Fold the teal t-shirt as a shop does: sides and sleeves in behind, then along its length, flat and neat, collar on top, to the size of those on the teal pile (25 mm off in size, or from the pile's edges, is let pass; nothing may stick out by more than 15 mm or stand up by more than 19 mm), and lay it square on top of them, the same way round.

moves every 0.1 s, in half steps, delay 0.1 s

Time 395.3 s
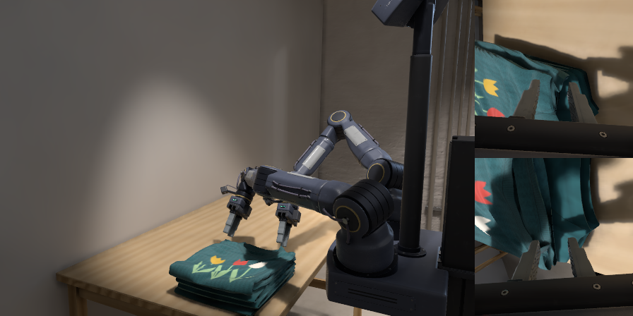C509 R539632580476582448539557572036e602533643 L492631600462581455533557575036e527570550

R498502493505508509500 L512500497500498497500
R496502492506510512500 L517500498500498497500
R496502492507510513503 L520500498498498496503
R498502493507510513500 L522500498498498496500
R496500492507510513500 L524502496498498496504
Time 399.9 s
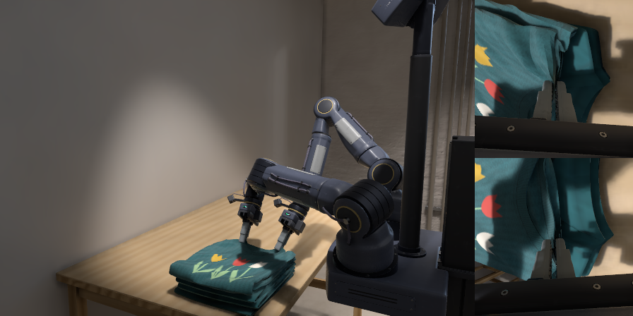C509 R535636575453580462539557572005e586520626 L505636591474582448532558575005e523565547

hold
hold
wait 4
R501494498 L501494498
R501488498499500502500 L501488498
R501484498 L501484498500502503500
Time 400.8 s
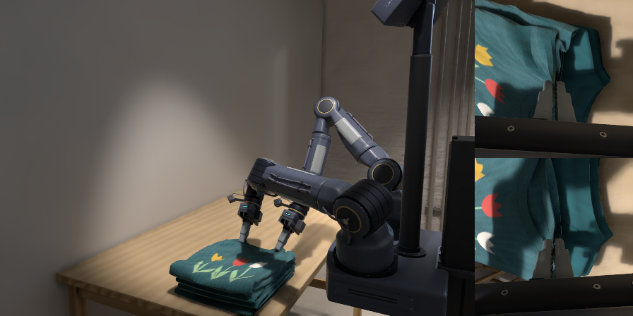C509 R535635575452579462539558572003e587520627 L505634591474582448532558575003e523564546

R501482498499500502500 L501482498
R500480497498500503500 L500480497
R498480499 L500478497
R498478499496500502500 L501478498499500502500e509482505
R500478497496500502500 L501478498e512480507
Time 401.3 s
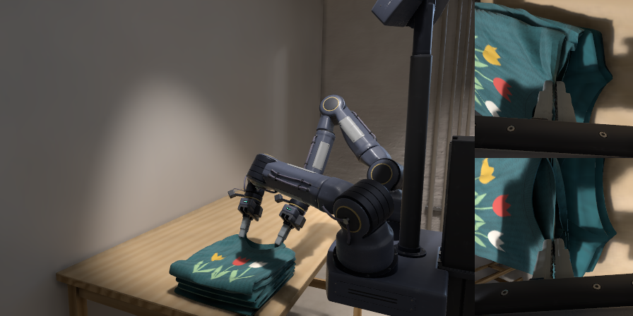C509 R535631575451578461538559571003e592518628 L505630592473581449532558575003e523561546

R500476500496500502500 L502476501
R501478498496500502500 L500476500499502502500
R502476501495500503500 L500476500
R502478501495500503500 L502478501
R502478504496500502500 L502478504499500502500e515486507
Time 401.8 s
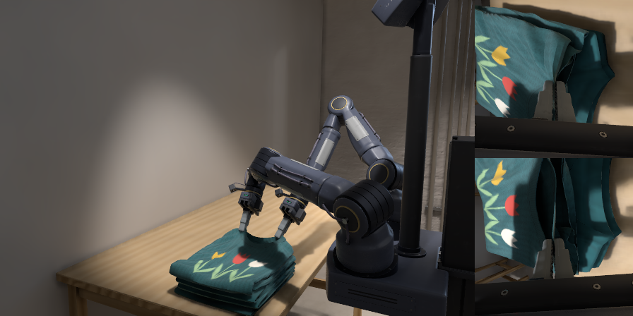C509 R535624576450575458537563568003e600519633 L504624592471580448532559574003e525557547

R502480504496500502500 L502478504e518484509
R502482504496500502500 L502480504
R503484502496500502500 L505482504
R502484501 L503484502500500503500
R502486501498500503500 L502488501
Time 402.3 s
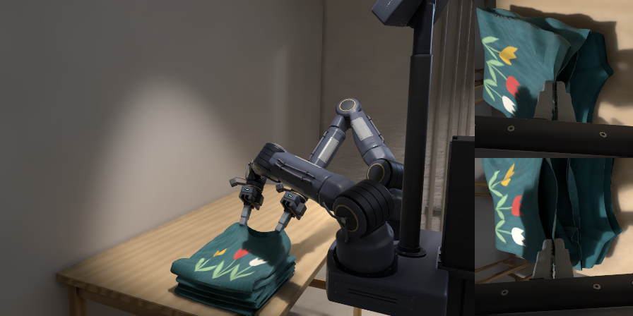C509 R536619578448573455536566566003e610522638 L505619594470580447531560573003e528553549

L501492498
L501496498
hold
hold
R501498498
hold
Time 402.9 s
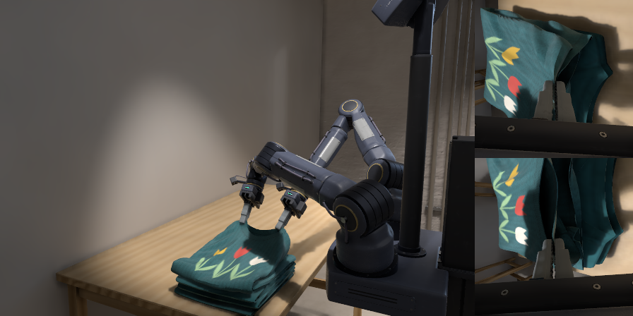C509 R536619578448572454535567565003e612523639 L505618594470580448531560573003e529553549

R503500500 L503500500
R506504502 L505502504
R510506503 L505506507
R510506503497500500500 L505508507
R507508503 L505508507
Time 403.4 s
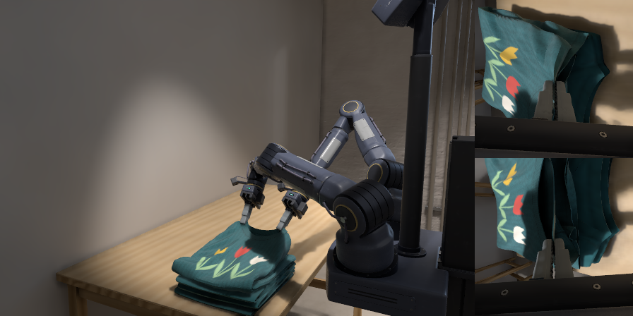C509 R537620579448572454535568565003e614525641 L506620596470580447531560573003e531555551

R505510504 L505508507
R505512504499500502500 L503510505
R505514504 L502512504
R504516501 L503516502502502501500
R503518500 L503518502
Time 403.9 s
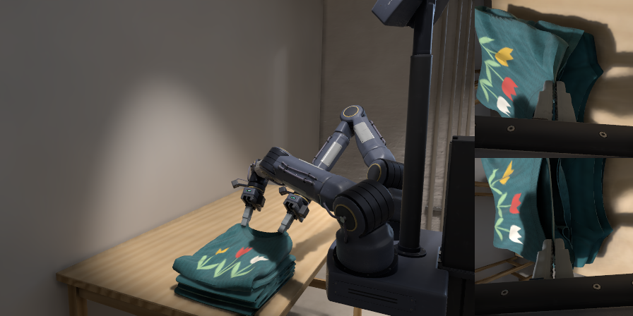C509 R538624581447570453534569564003e614529644 L507623598469580448531560573003e533558553

R503518500500500500500 L502518501
R502518501 L503518502
R503520502499500502500 L503518500500502503500
R503520500 L503518500
R503518500 L503518500
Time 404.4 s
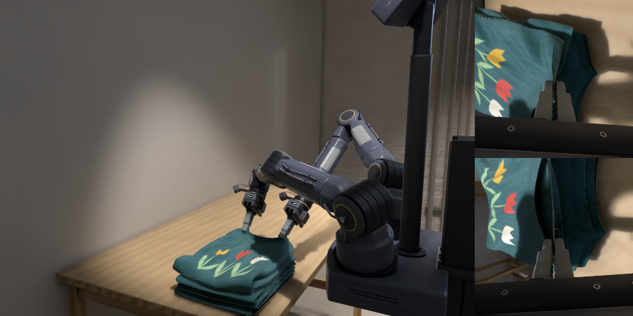C509 R539628582447570452534569563003e613532645 L507628599468579448532561573003e534561554

R502516501500500500500 L502518501
R502516501 L503516500
R500518500497500500500 L503516500
R500516500 L503514500
R499514502 L503514500
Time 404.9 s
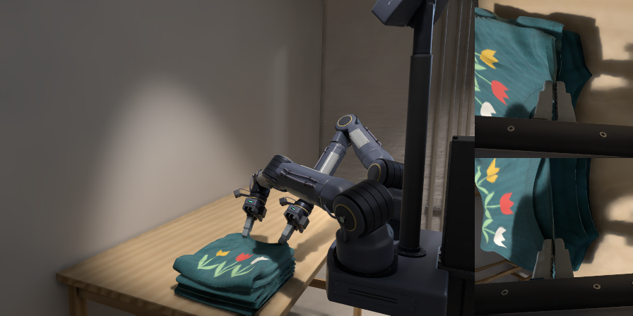C509 R538633582446569451534570562003e612538648 L507633600468579448531561573003e535564555

R499512502 L504514498
R500512500 L501512498
R500510500 L501510498
R500508500 L501508498
R498506499
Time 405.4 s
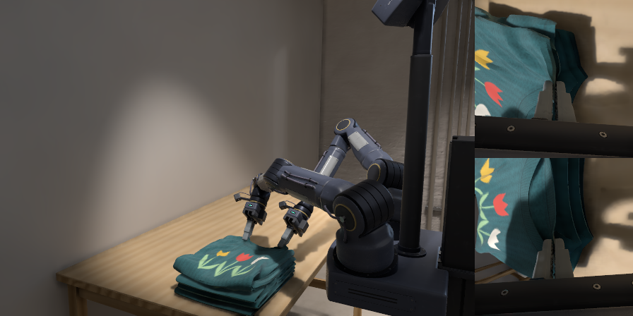C509 R538637583446569451534570562003e611542649 L508637600468579448531560573003e536567556

R500502497 L502500497
hold
hold
hold
R501496496500500500510 L499498494501500498510
R498494493500500500517 L499496492501500498517
